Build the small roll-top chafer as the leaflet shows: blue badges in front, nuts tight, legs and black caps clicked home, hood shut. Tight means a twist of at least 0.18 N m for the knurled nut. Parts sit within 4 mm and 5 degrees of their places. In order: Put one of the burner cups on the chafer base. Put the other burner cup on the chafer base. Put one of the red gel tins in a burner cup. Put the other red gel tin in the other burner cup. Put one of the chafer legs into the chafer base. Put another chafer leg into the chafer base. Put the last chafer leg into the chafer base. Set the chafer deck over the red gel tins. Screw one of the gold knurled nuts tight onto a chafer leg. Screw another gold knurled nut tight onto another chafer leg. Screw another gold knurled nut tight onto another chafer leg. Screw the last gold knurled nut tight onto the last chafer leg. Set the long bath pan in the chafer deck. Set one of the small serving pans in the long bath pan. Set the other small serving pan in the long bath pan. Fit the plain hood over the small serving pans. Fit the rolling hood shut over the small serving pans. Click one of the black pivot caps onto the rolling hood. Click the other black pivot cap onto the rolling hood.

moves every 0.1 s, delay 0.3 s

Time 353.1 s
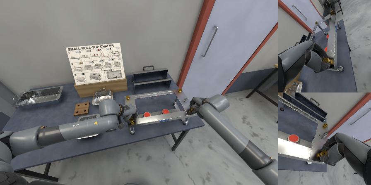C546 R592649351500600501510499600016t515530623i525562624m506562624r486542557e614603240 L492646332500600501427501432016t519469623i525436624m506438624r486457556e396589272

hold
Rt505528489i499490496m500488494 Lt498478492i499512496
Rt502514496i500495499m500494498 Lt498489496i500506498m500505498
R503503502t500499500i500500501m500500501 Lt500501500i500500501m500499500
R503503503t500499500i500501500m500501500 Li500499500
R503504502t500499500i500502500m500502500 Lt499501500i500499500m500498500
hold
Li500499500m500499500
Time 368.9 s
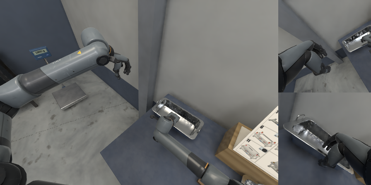C546 R558677343512598512568483571046t517516623i526578625m506578624r485578621e584621244 L483586363499600500440500420039t517481623i526425625m506425624r487460566e400564291

Rt500499500i500501500
Ri500501500
Rt500502500i500497500m500498500r500497500
Rt500504500i499495500m500495500r500495500
Ri499495500
Rt500504500i499494500m500496500r500495500
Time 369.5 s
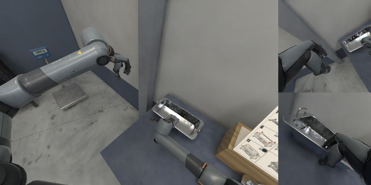C546 R559682344512598513568483571043t517518624i526577625m506577624r485577621e583621245 L483586363499600500440500420039t517481623i526425625m506425624r487460566e400564291

Rt500504500i499494500m500496500r500495500
Rt500504500i499494500m500496500r500495500
Rt500504500i499494500m500496500r500495500
Rt500504500i499494500m500496500r500495500
Rt500504500i499494500m500496500r500495500
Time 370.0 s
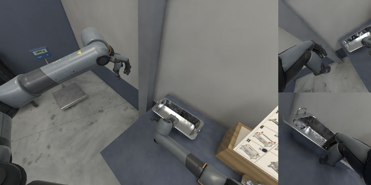C546 R559682344512598513568483571029t517524624i525567625m506570624r485569621e583621245 L483586363499600500440499420039t517481623i526425625m506425624r487460566e400564291

Rt500504500i499494500m500496500r500495500
Rt500504500i499494499m500496500r500495500
Rt500505500i500498499m500496500r500495500
Rt500505500m500496500r500495500
Rt500505500m500495500r500495500
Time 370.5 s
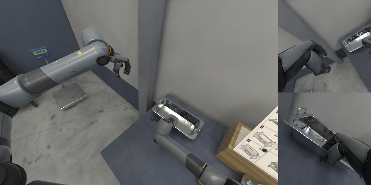C546 R559682344512598513568483571017t517529624i525560625m506565624r486563621e583621245 L483586363499600500440499420039t517481623i526425625m506425624r487460566e400564291

Rt500505500m500495500r500501500
Rt500505500i500499500m500495500r500501500
Rt500505500i500501500m500499500
Rt500505500i500501500m500500499
Rt500506498i500496499m500497499r500498499
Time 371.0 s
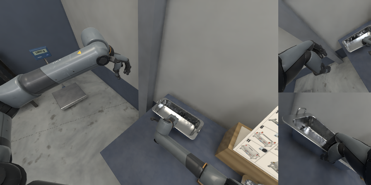C546 R559682344512598513568483571005t517537624i525558624m506558625r486558621e583621245 L483586363499600500440499420039t517481623i526425625m506425624r487460566e400564291

Rt501514494i499490497m500494498r500497499
Rt503523488i499485494m500490496r500496498
Rt504525487i499485493m500490495r500496498
Ri499485494
R500498500501500499500m500490496r500497499
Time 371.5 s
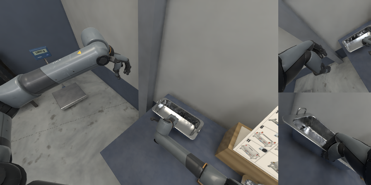C546 R559683344512598512568483571000t517543622i524556624m506557625r487557620e583621245 L483586363499600500440499420039t517481623i526425625m506425624r487460566e400564290

R499491499506500495500r500498499
R498483498511500490500
R498479498512500488500
R498475498512499489500e506498500
R498466500508495492500e515495499
R499455503503490495500e522492497
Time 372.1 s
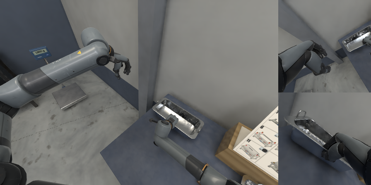C546 R558678344522595523565468569000t517543622i524557624m506556625r486558621e583621243 L482586363499600500440499420039t517481623i526425625m506425624r487460566e400564290

R500449504500486498500e526489496
R500446504498484499500e528486498
R500445505497484499500e527485501
R500446505497484500500e525484503
R500446505497484500500e523482505
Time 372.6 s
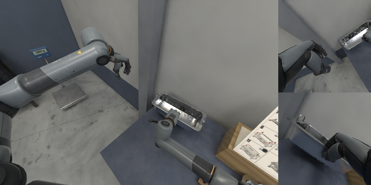C546 R558656345524591534550458576000t517542622i524557624m506556625r486558620e595616242 L482586363499600500440499420039t517481623i526425625m506425624r487460566e400564290

R500446505497484500500e522480508
R500446505497485500500e520479510
R499446504497485500500e519478512
R499445504497484500500e518476514
R500447505497484500500t504524489i499484493m500490494e516475515
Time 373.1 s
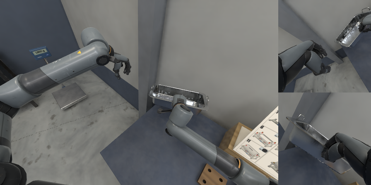C546 R558630348514594532527465590000t517542622i524557624m506556625r486558621e606608244 L483586363499600500440499420039t517481623i526425625m506425624r487460566e400564290

R500445505497484501500e515473516
R500445505497485501500e512472517
R500446505497485501500e509472518
R500446505497484501500
R500446505497484501500
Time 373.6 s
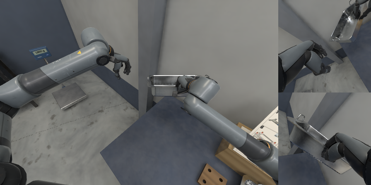C546 R558602351504596527498473596000t517542622i524557624m506556625r486558621e615594253 L483586363499600500440499420039t517481623i526425625m506425624r487460566e400564290

R500447505498485501500
R500453504498487501500
R500461503498489501500
R500477501
hold
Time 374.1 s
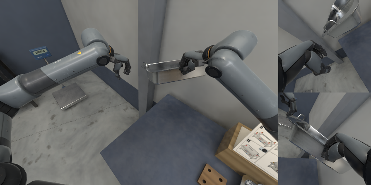C546 R557571354495598518467481593000t517542622i524557624m506556625r486558621e617576266 L483586363499600500440499420039t517481623i526425625m506425624r487460566e400564290

R500498499502500500500
hold
hold
hold
R500498499502500501500 B495500494
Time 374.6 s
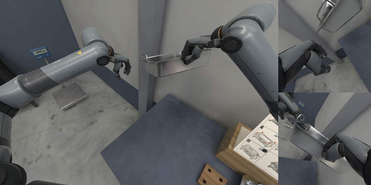C546 R557564355493599515460483590000t517542622i524557624m506556625r486558621e617573269 L482586363499600500440499420039t517481623i526425625m506425624r487460566e400564290

B486500483
B475501470
R502494492 L502496493 B466501459
L503496492 B457502450
R502495493 L502496494 B450503442
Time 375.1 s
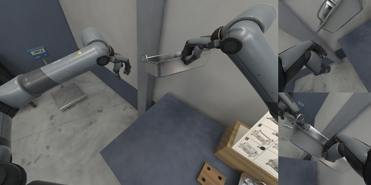C546 R557565354493599515460483590000t517542622i524557624m506556625r486558621e618574263 L483587362500600499440499420039t517481623i526425625m506425624r487460566e401564288

Rt505523489m500489494r500497499 B443503434
B440504431
B436504426
L499499497 B435505424
B435505426
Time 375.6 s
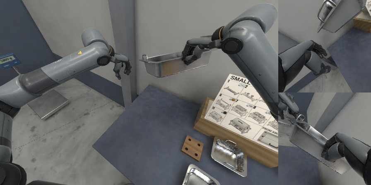C546 R558564355493598516460483590000t517542622i524557624m506556625r486558620e617574261 L483586363499600500440499420039t517481623i526425625m506425624r487460566e401564290

B437504428
B441504434
B446503438
B452503445
L497501502 B459502454
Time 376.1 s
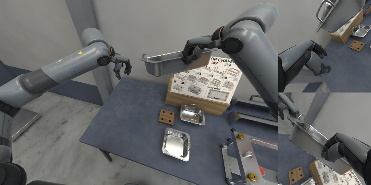C546 R558564355493598516460482590000t517542622i524557624m506556625r486558621e616574269 L483586363499600500440499420039t517481623i526425625m506425624r487460566e399564291

B468502464
B478501476
R497499503 B488501488
L497502504 B496501493
B500501483
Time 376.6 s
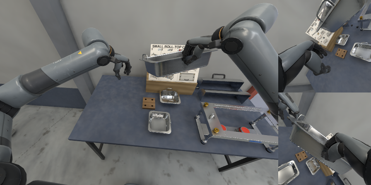C545 R558564355493598516460482590000t517542622i524557624m506556625r486558621e617574268 L483586363499600500440500420039t517481623i526425625m506425624r487460566e400564292

B501501464
R504498498 L503499498 B501501446
B500501437
R506497496 L506498496 B500501437
Rt504522490i499484493m500488493 L502499498 B500501446
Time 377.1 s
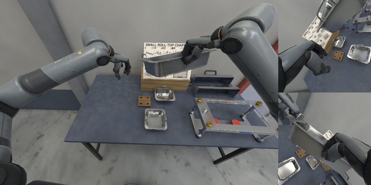C546 R557564355493599516460483590000t517542622i524556624m506556625r486558621e618574268 L483587363500600500440500420039t517481623i526425625m506425624r487460566e401564289

B500501460
L494500500 B500501478
R494497500
L496500499
hold
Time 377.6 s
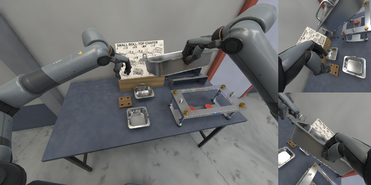C546 R558564355493598516460482590000t517542623i524557624m506555625r487557620e616574268 L483586363499600500440499420039t517481623i526425625m506425624r487460566e400564291

R500498499 L500499499
hold
hold
hold
hold
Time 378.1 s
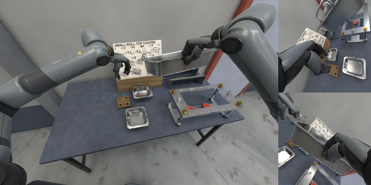C546 R557564355493598516460483590000t517542623i524557624m506555625r486557620e617574269 L482586363499600500440499420039t517481623i526425625m506425624r487460566e400564290

R499499499 L499501499 B500500500
R500503499e500504501 L500504499e500505500
R500509499e500510501 L500510499e500511500
R500514499e500516501 L500516499e500517500
R500519499e499521500 L500521500e500522500
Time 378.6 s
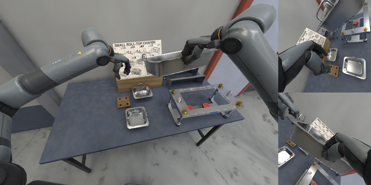C546 R557564355493598516460483590000t517542623i524557624m506555625r486557620e617574269 L482587363499600500440499420039t517481623i526425625m506425624r487460566e400564290

R500523499e500524499 L500525500e500523499
R500526499e500524498 L499527499e499524499
R500522499e500522499 L499523499e500523499
R500518498e500520500 L500520499e500521500
R500517498e500520501 L500520499e500521500
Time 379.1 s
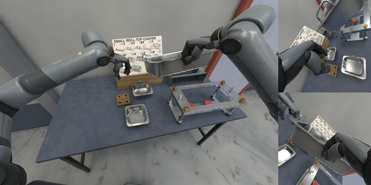C546 R557565355493598516460483590000t517542623i524557624m506555625r486557620e617576268 L483588363499600500440499420039t517481623i526425625m506425624r487460566e399566290

R500520499e499522501 L500521499e500522500
R499519499e499522501 L500521499e500522500
R499520499i499483492r500498500e500521500 L500522499e500522500
R500519499e500521501 L499520499e500521500
R500519499e500522500 L499521499e500522500
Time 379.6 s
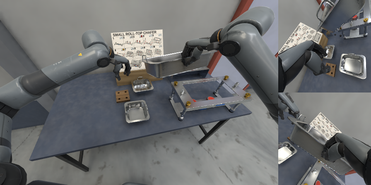C546 R557566355493598516460483590000t517542623i524557624m506555625r486557620e617576268 L482588363499600500440499420039t517481623i526425625m506425624r487460566e400566290

R500519499r500497499e500522500 L500522499e500522500
R500519499e500521500 L500521499e500522500
R500518499e500521501 L500519499e500521500
R500515499e499519502 L500516499e501520501
R500509499e499513503 L500510499e501514501
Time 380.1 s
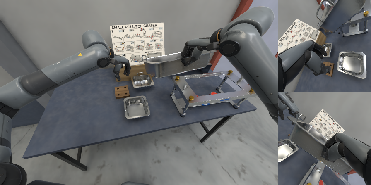C546 R557565355493598516460483590000t517542623i524556624m506555625r487557621e617576268 L482588363499600500440499420039t517481623i526425625m506425624r487460566e399566290

Re500507501 L500504499e500506500
hold
hold
Rt504521491m500488493r500497499
hold
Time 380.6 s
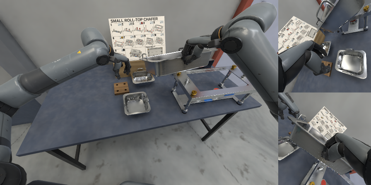C546 R557563355493598516460483590000t517542623i524556624m506555625r487557621e617573269 L483586363499600500440499420039t517481623i526425625m506425624r487460566e400563290

R500499499
R511501499503501501500
R525504500505502501500
R537507501506503502500
R545509501507504502500
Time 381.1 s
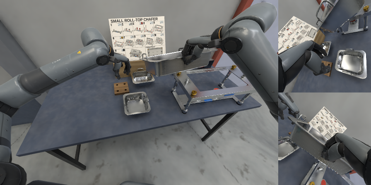C546 R558564355493598516460482590000t518542623i524556624m506555625r487557621e618574267 L483586363499600500440499420039t517481623i526425625m506425624r487460566e400564290

R547509502508504502500
R547509502508504502500
R547510502508505502500
R547510502508505502500
R548509502508504502500
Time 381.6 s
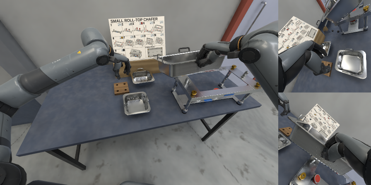C546 R577569356491596526466473590000t518541623i524556624m506555625r487557621e622579255 L482586363499600500440499420039t517481623i526425625m506425624r487460566e399564290

R548510501508504502500
R548510501508504503500
R547510502508505502500
R546510502508505502500
R544512502508504502500
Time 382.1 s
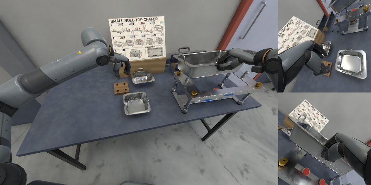C546 R607576359489591540476459588000t518541623i524556624m506555625r487557621e624587241 L482586363499600500440499420039t517481623i526425625m506425624r487460566e399564290

R531517501506503501500
R515521500
R504516499
R500506499502500500500
hold
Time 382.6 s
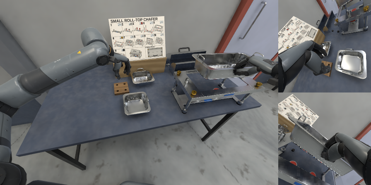C546 R628583360490586550483449584000t518541623i524556624m506555624r487556621e622591237 L482586363499600500440499420039t517481623i526425625m506425624r487460566e399564290

hold
hold
R499498499t502522491r500497499
hold
R498497499
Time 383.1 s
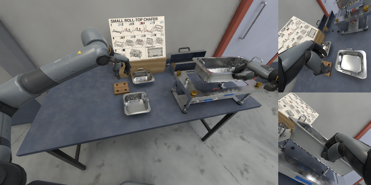C546 R629588360490586550483449584000t518541623i524556624m506555624r487556621e621593236 L482586363499600500440499420039t517481623i526425625m506425624r487460566e399564290

hold
hold
R494505496502498499500
R489513495503496498500
R492517496501497498500
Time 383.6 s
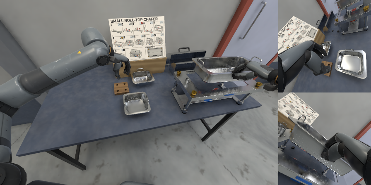C546 R629588360490586550483449584000t517541623i524556624m506555624r487556621e621593236 L482586363499600500440499420039t517481623i526425625m506425624r487460566e400564290

R497517498499499499500
R500517498498500499500
R500515499498500499500
R499508499
R499502499
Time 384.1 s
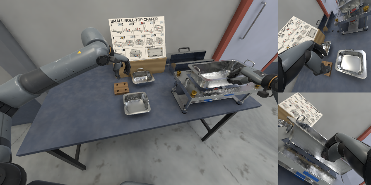C546 R626597359490587548479451584000t517541623i524556624m506555624r487556621e620596234 L483586363499600500440499420039t517481623i526425625m506425624r487460566e400564290

R499499498501500500500
hold
hold
R500497499
R500498499501500500500
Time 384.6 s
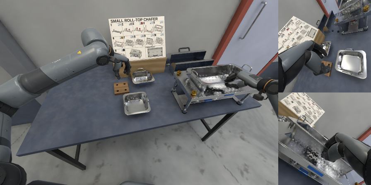C546 R626601359491588546478453586000t517541623i524556624m506555624r487556621e620596233 L483586363499600500440499420039t517481623i526425625m506425624r487460566e400564290

R500502499499501500500
R500506500496501499500
R500508500495500498500
R500509499495500498500t503517494i499488495m500491495
R500505498497501499500t501506498i500496498m500497498r500499500
R500502497t500499500i500500499m500500499r500501500
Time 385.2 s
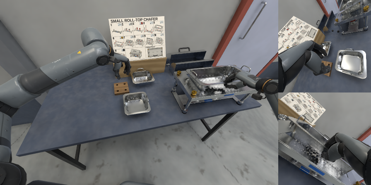C546 R626604359492591541478458588000t517541623i524556624m506555624r487556621e620595235 L483586363499600500440499420039t517481623i526425625m506425624r487460566e400564290

R500502496t500498500i500500499m500500499
R500502495m500499499
R500502494t500497501i500498500m500499500r500499499
R500501494t500493501i500500499m500501499r500502499
R501501494t500483501i501506500m500508499r500503498
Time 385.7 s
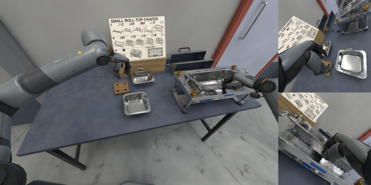C546 R627605359494593537478462590001t517542622i525561624m506558625r486559622e621594235 L483586363499600500440499420039t517481623i526425625m506425624r487460566e400564290

R501501494t500486501i500501499m500502498r500502499
Rt499481501i501506500m500506498r499506499
Rt499479501i501509501m500508500r499510500
Rt499473500i501514501m500513501r499513500
Rt499474500i501509500
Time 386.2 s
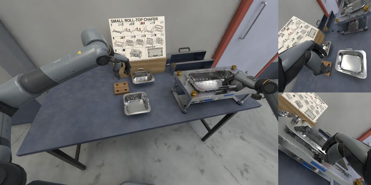C546 R627605358494592538478461590015t518533622i525565624m506564624r486563621e621595234 L483586363499600500440500420039t517481623i526425625m506425624r487460566e400564291

Rt499475500i500503500
Rt500479500 L501500500
R501510498t500481500i500499500
hold
Rt500485501
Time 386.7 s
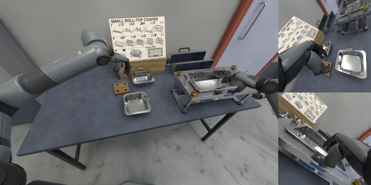C546 R627603358494592539478461589044t517516622i526578625m506577625r485577621e621594235 L483586363500600500440500420039t517481623i526425625m506425624r487460566e400564291

Rt500486501
Rt500487501
Rt500487500
Rt500488500
Rt500489500
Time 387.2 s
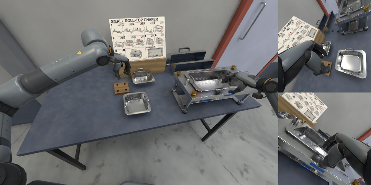C546 R627603358494592539478461590045t517515623i526577625m506577625r485577621e621594235 L483586363500600500440500420039t517481623i526425625m506425624r487460566e400564291

Rt500490500
R501510499t500490501i500498500m500498500r500499500
R501503503498500500500t499498501
R500496507497500500500t499500501i500496500m500497500r500496500
R500494510497501500500t499503501m500497500
R499494511497501500500t500505500i500496500m500496500r500496500
R498497512497501500500t500505500m500496500r500497500
R498499513497501500500t500505500i500496500m500495500r500496500
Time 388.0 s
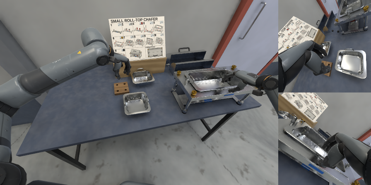C546 R627602359494593536479464591042t517515623i526574625m506574625r485574621e621593237 L482586363499600500440499420039t517481623i526425625m506425624r487460566e400564290

R498500513496501500500t500504500i500496500r500496500
R498500513496501500500t500504500i500495500m500496500r500496500
R499499513497501499500t500504500m500497500r500496500
R499499512497501499500t500504500i500496500m500495500r500496500
R498499512497501500500t500504500i500497500r500496500
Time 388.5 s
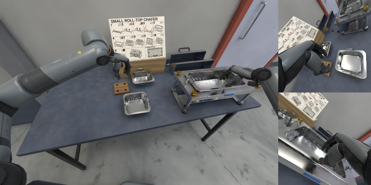C546 R626601367495596528481471594028t517523623i525567625m506567625r486568621e621588247 L482586363499600500440499420039t517481623i526425625m506425624r487460566e400564291

R498500511497501500500t500505500m500498500
R499500507498501500500
R500500503i500498500m500499500
Rt501506498i500495499m500498499
R500499500t500501500i500500499m500500499
